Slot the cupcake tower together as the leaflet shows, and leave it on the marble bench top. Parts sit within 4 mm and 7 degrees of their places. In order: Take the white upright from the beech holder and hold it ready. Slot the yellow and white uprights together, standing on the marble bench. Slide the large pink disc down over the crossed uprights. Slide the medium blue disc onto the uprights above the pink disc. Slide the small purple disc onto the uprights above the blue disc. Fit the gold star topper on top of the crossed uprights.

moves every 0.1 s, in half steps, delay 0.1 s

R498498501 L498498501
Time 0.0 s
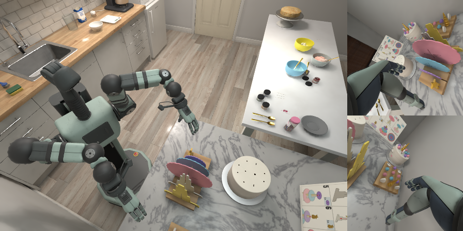C552 R459683286500600501569501428081t513490603i518589604m503590605r489590602e373627316 L511679372499600500431499573081t513510603i518411604m503411605r489410602e431622388

R504506509495488498500t500503501i500497501m500496500r500496500 L510514502505508488500t500497501i500503501m500504500r500504500
R514520524486468494500t500507501i500493501m500493500r500493500 L530538503513520471500t500493501i500507501m500507500r500507500
R520530532479456493500t500510501i500490501m500490500r500490500 L545556500516526461500t500490501i500510501m500510500r500510500
R524530535479452493500t500511500i500490500m500489500r500490500 L549560500516528456500t500489500i500510500m500511500r500510500e524520472
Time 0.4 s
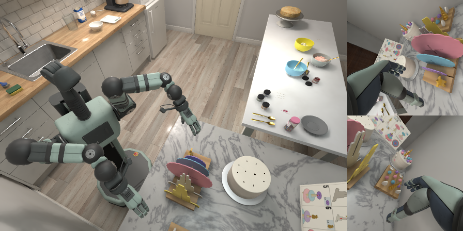C552 R461686289503600494579494439077t513495605i518583606m503584605r490584602e372627315 L516684373513599506439503579076t513505605i518417606m503416605r490415602e432624385

R525530537479452493500t500511500i500490500m500489500r500490500 L550560502518530455500t500490500i500510500m500511500r500511500e530516483
R525530537478452491500t500511500i500490500m500489500r500490500 L549560505518530455500t500490500i500510500m500511500r500511500e539520481
R524530535478452491500t500511500i500489500m500489500r500489500 L549560505519530457500t500489500i500510500m500511500r500511500e549528478
R523532533479452493500t500511500i500489500m500489500r500489500 L549560505519530457500t500488500i500511500m500511500r500511500e557532481
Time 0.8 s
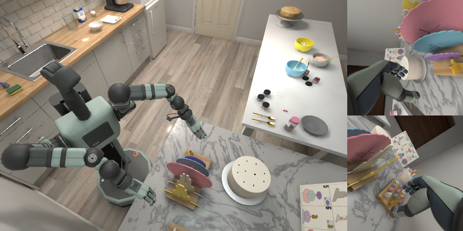C552 R467693296513597480594482472049t513508605i518570606m503570605r490571602e370628312 L528697373545588512459509591050t513492605i518430606m503430605r490429602e439628380

R523532533479452493500t500511500i500489500m500489500r500489500 L550560502518530455500t500489500i500511500m500511500r500511500
R523530533478452491500t500510500i500494500r500490500 L551562504516530456500t500490500
R523532533478452491500t500503500i500494500m500495500r500495500 L550562507516530456500t500497500i500505500m500505500r500505500
R521532534477452494500t500503500m500496500r500496500 L550562507518530455500t500496500i500504500m500504500r500504500
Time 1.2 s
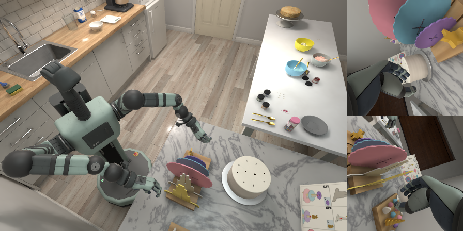C552 R473699302528592472596474510025t513521605i518559606m503558605r490558602e371632307 L540710374572569509483505598025t513480605i518442606m503442605r490441602e452635378

R523532533477452494500t500504499i500496499m500498499 L552560506518530455500t500496499i500504499m500502499
R523532533478450491500t501515496i500491498m500496499 L552562506518530455500t501485496i500509498m500504499
R522532531478450491500t500500499i500499500m500499500 L553562508518528455500t500500499i500501500m499500500
R521530530479452493500t500505499i500497499m500498500 L553562508516528456500t500495499i500503500m500502500
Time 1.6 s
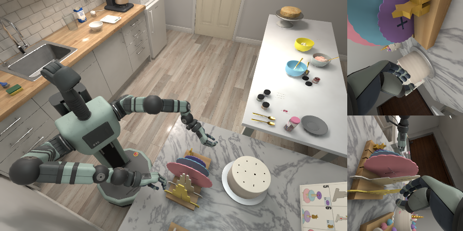C552 R479706310544585470584474547011t513529603i518551604m503554605r490555602e375637303 L552723375591541499504493600011t513471603i518449604m503446605r490445602e472648382

R522532531479452493500t499494502i500504501m500501501e531538482 L537544507513522467500t499506502i500496501m500499501
R522532531479452493500e534542483 L515520504
R519530531478452491500t500496501m500501500 Lm500499500
R519530529478450491500
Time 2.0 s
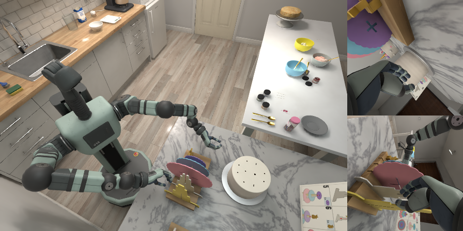C552 R485713316558578475560480577017t512525604i518554605m503555606r490555602e381644299 L560730376596525490515484598017t512475604i518446605m503445605r490445602e484662387

R521530530476450492500
R524532531477452494500
R519524524484466495500 L499498503
R507510510494484496500
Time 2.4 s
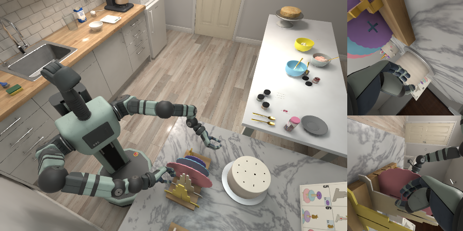C552 R490719323569571486529491595018t513524604i518555606m503555605r490555602e389651300 L559730375596525490514484598019t512476605i518445605m503445605r490445602e484662386

hold
R495496498
hold
hold
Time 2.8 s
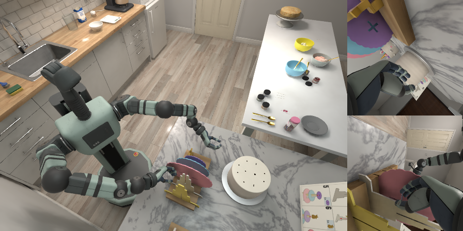C552 R491720323571570487525492597019t513524604i518555606m503555605r490555602e391653301 L559730375596525490514484598019t512476605i518445605m503445605r490445602e484662387

hold
R496498500 L494498501
L494496501
R496496500
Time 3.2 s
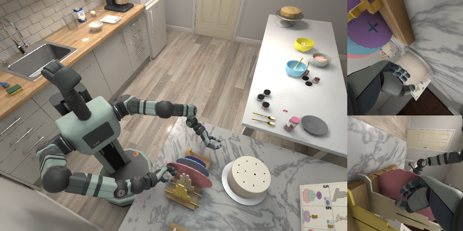C552 R491720324570570487525492596019t513524604i518555606m503555605r490555602e391653301 L559730375596525490514484598019t512476605i518445605m503445605r490445602e484662387

hold
hold
R519522493
R538542486
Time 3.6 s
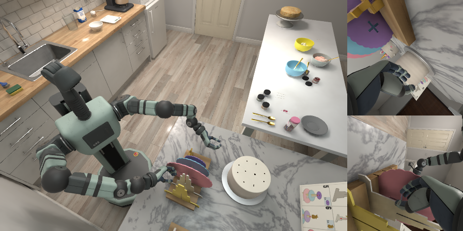C552 R491720323571570487525492596019t513524604i518555606m503555605r490555602e391653301 L559730375596525490515484598019t512476605i518445605m503445605r490445602e484662386

R541548484
R533536486
R516520492
hold
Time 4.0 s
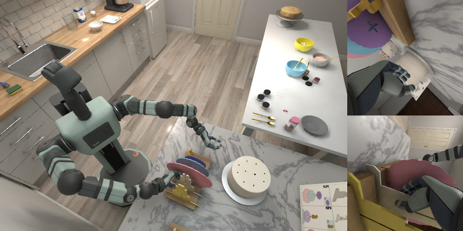C552 R500729320570570487525492596019t513524604i518555606m503555605r490555602e398663301 L559730375596525490515484598019t512476605i518445605m503445605r490445602e484662386

hold
hold
R498498501502500499500
hold
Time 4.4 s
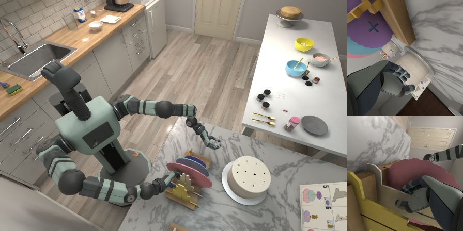C552 R500729320571570487525492596019t513524604i518555606m503555605r490555602e399664301 L559730375596525490514484598019t512476605i518445605m503445605r490445602e484662386

Rt500503500i500496500m500497500r500496500 Lr500499500
R496498500t500505500i500494500m500495500r500495500
Rt500505500i500494500r500494500
Rt500504500i500494500m500495500r500494500
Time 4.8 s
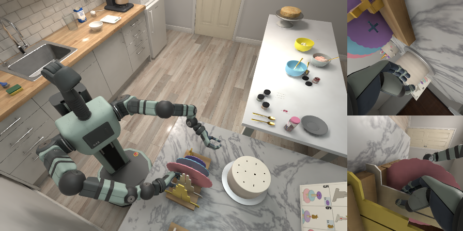C552 R500729320571570488525491596011t513527604i518550606m503551605r490551602e399665301 L559730375596525490515484598019t512476605i518445605m503445605r490444602e484662386

Rt500504500i500494500m500495500r500494500
Rt500504500i500493499m500495500r500494500
Rt500504500i500495499m500495500
Rt500501499i500497499m500500499r500496500
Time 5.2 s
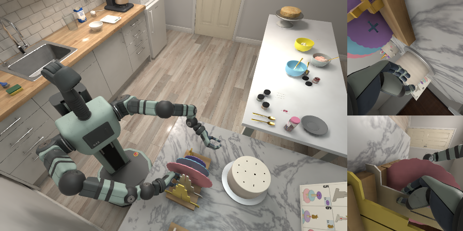C552 R500729320571570488525491596002t513530605i518545606m503545605r489544603e399665301 L559730375596525490514484598019t512477605i518445605m503445605r490444602e484662386

Rt501508497i499494498m500499499r500496500
Rt502516494i499491496m500498498r500497499
Rt502520492i499489495m500496498r501496498
Rt502518493r501496498
R496482500t502518493 L489488483502502499500
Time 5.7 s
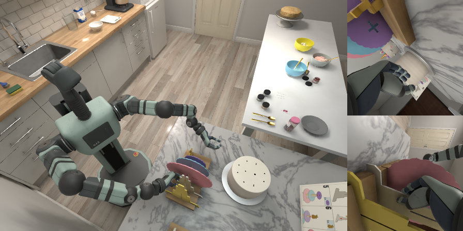C552 R500729320571570488525491596000t513532604i518543605m503544604r489542603e399665301 L559730375596525490514484598019t512477605i518445605m503445605r490444602e484662386

R495454498 L478472451
R489430496 L468456426502500499500
R479424497498498501500 L463452420
R458424501496494500500 L463452420502500499500
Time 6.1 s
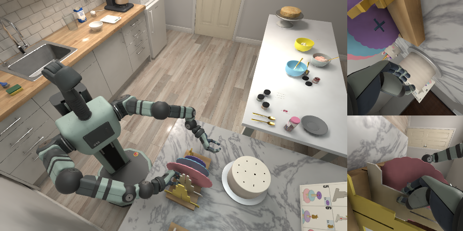C552 R499722320571570488525492596000t513532604i518544606m503543604r489542603e397660302 L556725366596525489515483597019t512477605i518445605m503445605r490444602e477656380

R436426507494490501500e445440492 L466454421503500501500
R417428512492488502500 L474464439
R402428515492486502500 L485480469
R398428514492484502500
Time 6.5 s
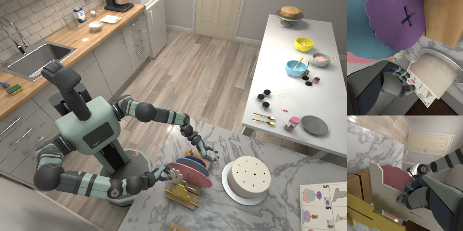C552 R487706321571570489519496598000t514532604i518544606m503543604r489541603e385646301 L550716350596525490515482597019t512477605i518445605m503445605r490444602e462648372

R399428516490484503500
R399428516490484503500t500517492i498488495
R397428517490484503500
R417444512492488502500
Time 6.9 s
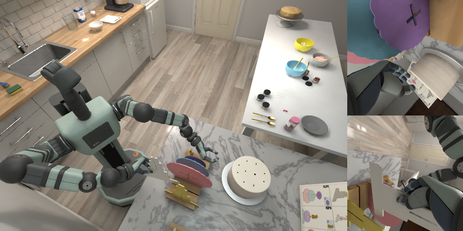C552 R466691324571570492508503600000t514532604i518544606m503543604r489541603e365632304 L549716350596525490515482597019t512477605i518445605m503445605r490444602e461648371

R458472505496494502500
hold
hold
hold
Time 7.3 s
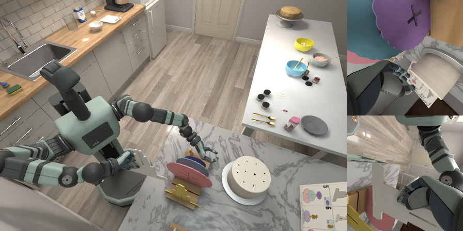C552 R455684325571570494502507600000t513533604i517545606m503543604r490540602e355628306 L549715349596525490515482597019t512477605i518445605m503445605r490444602e461648371

hold
R495498503t500516494i500487495
R493498504 L495496503
L496496502
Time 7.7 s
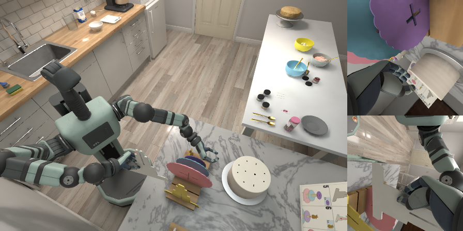C552 R455684325571570494502507600000t513533604i517545606m503543604r490540602e355628306 L549716349596525490515482597019t512477605i518445605m503445605r490444602e461648371

hold
hold
hold
hold
R498492501e502496495 L497492504e500500496
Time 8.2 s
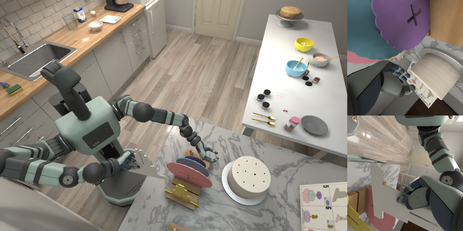C552 R455684326571571494502507600000t513532604i518544606m503543604r490540602e355628306 L549715350596525490515482597019t512477605i518445605m503445605r490444602e461648371

R498480501e502486495 L497480504e500488496
R496466502e503472496 L498468501e501472497
R496456502e504462498 L497456499e500462500
R497448504e502458499 L496446502e498454501
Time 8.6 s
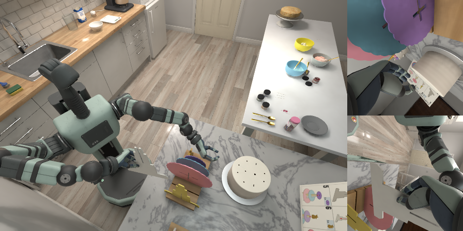C552 R455679326571571494502507600000t513532604i518544606m503543604r490540602e355624306 L549711350596525490515482597019t512477605i518445605m503445605r490444602e461644371

R498448501e504458498 L496448502e498456501
R498454501t499517493m501498500e504460498 L498454501e502460499
R498458501e504460498 L498458501e502462499
R498458501e504460498 L498458501e502462499
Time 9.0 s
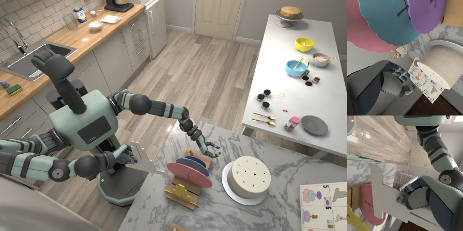C552 R455668326571570494502507600000t513532604i518544606m504543604r489540602e354615306 L549700350596525490515482597019t512477605i518445605m503445605r490444602e460635371

R498456501e504460498 L498456501e502460499
R496456502e504460498 L496456502e502460499
R496458502e504460498 L496456502e502460499
R496458502e505460497 L498458501e502462499
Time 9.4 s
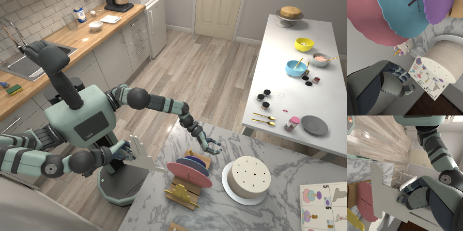C552 R455659326571571494502507600000t513532604i518544606m504543605r489541602e354606306 L549691350596525490515482597019t512477605i518445605m503445605r490444602e460625371

R498458501e505460497 L498458501e502462499
R498458501e505460497 L499458503e502462499
R498458501e505460497 L497458504e502462499
R496458502e504460498 L496458502e502462499
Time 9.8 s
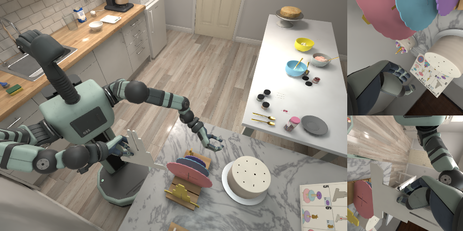C552 R455651325571571494502507600000t513532604i518544606m504543605r489541602e354597306 L549682350596525490515482597019t512477605i518445605m503445605r490444602e460617371

R496464502e505462496 L496462502e504464498
R496474502e506466495 L498472501e507472496
R498486501 Le505486497
L498496501
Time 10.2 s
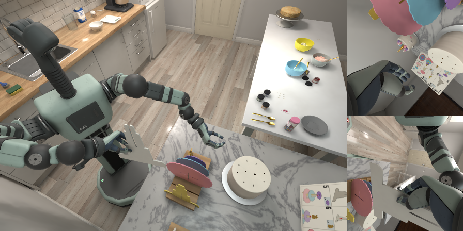C552 R455644326571570494502507600000t513532604i518544606m504543605r489541602e355589306 L549676350596525490515482597019t512477605i518445605m503445605r490444602e461609371

hold
hold
hold
B498499497
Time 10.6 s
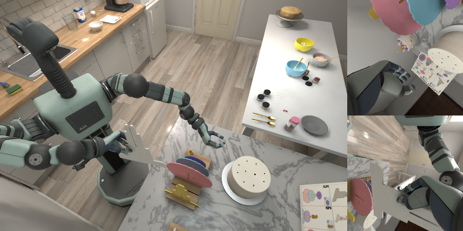C552 R455644325571571494502507600000t513532604i518544606m504543605r489541602e355588306 L549676350596525490515482597019t512477605i518445605m503445605r490444602e461608371

B490494487
B477487471
B464481455
Rm500497498 B454477443
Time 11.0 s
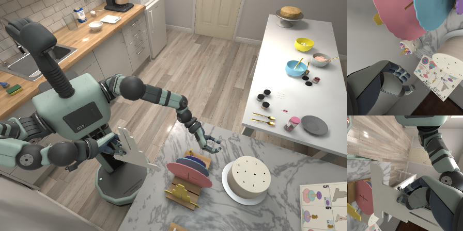C552 R447645323569571490508507599000t513532604i518544606m504543605r489541602e346588308 L542677342595526484521482596019t512477605i518445605m503445605r490444602e455608369

B448474436
B447473435
B451475440
B459480449
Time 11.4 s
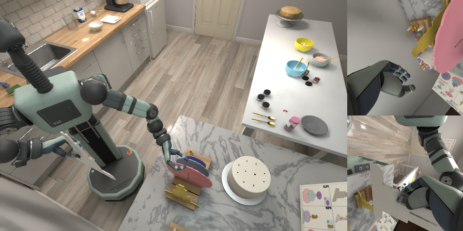C552 R405643321568570477526507596000t513532604i518544606m504543604r489541602e309588323 L502674321591524467538482591019t512477605i518445605m503445605r490444602e427608363

B471485463
B484492479
hold
hold
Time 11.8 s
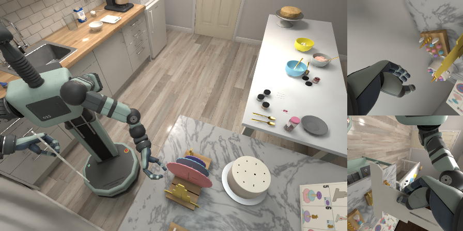C552 R387644322565570471535507593000t513532604i518544606m504543604r489541602e288588335 L484675314588525458546482587019t512477605i518445605m503445605r490444602e409609362

hold
hold
hold
hold
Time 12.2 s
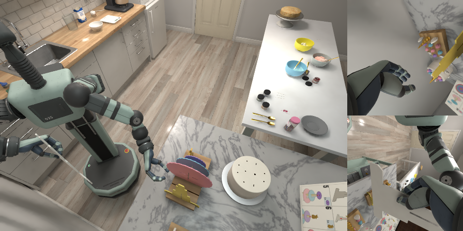C552 R390644321564571471535506593000t513532604i518544606m504543604r489541602e288588336 L486676313587525459546482587019t512477605i518445605m503445605r490444602e409608362

hold
hold
hold
R501500501
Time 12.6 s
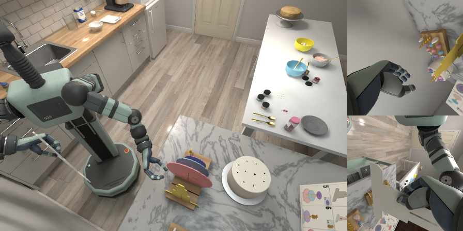C552 R388644322565570471535507593000t513532604i518544606m504543604r489541602e287588336 L485675313588525459546482587019t512477605i518445605m503445605r490444602e409608362

R497498503 L499504504r500501500
L500534503
L504570501
L508592500499500501500
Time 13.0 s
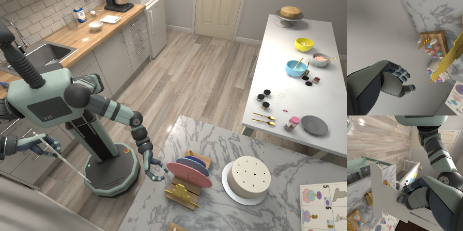C552 R388644322565570471535507593000t513532604i518544606m504543604r489541602e287588336 L485681313587525458546482587019t512477605i518445605m503445605r490445602e410610361

L511594500
L510592501497498500500
L506584503
L500552503
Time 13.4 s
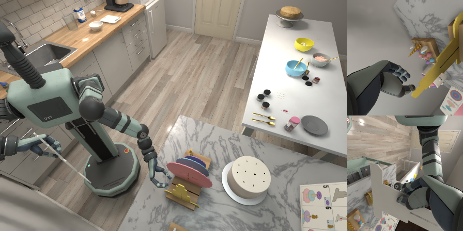C552 R389644321565571471535507593000t513532604i518544606m504543604r489541602e287588336 L488701313588525459546483587019t512477605i518445605m503445605r490445602e418623358

hold
hold
hold
L499498501
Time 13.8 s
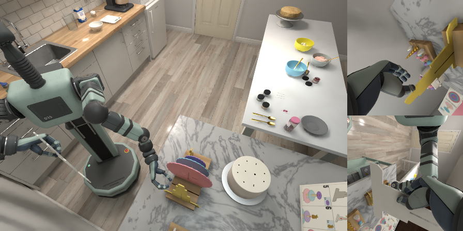C552 R388644322565570471535507593000t513532604i518544606m504543604r489541602e287588336 L488705313588524459546483587019t512477605i518445605m503445605r490445602e421628357

hold
L500500500
L500500500
L500500500
hold
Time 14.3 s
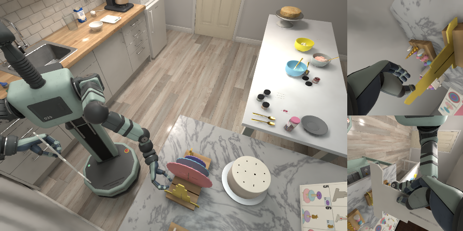C552 R389644321565571471535507593000t513532604i518544606m504543604r489541602e287588336 L488706312588525459546483587019t512477605i518445605m503445605r490445602e421629357

hold
L503498500
L511500494501500499500
L525504488
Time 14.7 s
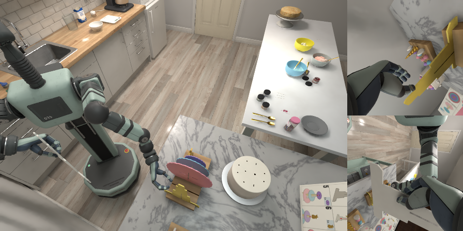C552 R388644321565570471535507593000t513532604i518544606m504543604r489541602e287588336 L489706312588525459546483587019t512477605i518445605m503445605r490445602e421629357

L538508484
L539510483
L532508487
L516502493
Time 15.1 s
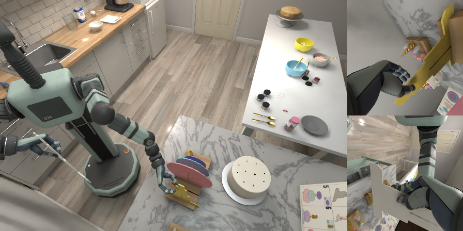C552 R389644321565571471535507593000t513532604i518544606m504543604r489541602e287588336 L497708308588524459546482587019t512477605i518445605m503445605r490445602e426633358

hold
hold
hold
hold
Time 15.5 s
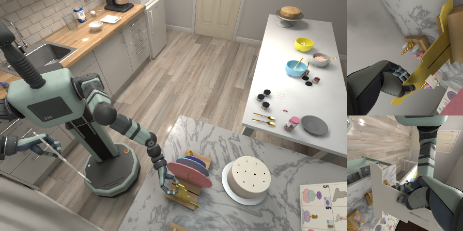C552 R388644322565570471535507593000t513532604i518544606m504543604r489541602e287588336 L498708308588524459546482587019t512477605i518445605m503445605r490445602e427634359

hold
Lt500496500i500504500m500503500r500504500
Lt500494500i500506500m500505500r500505500
Li500506500r500505500
Rr501496498 Lt500495500i500506500m500505500r500505500
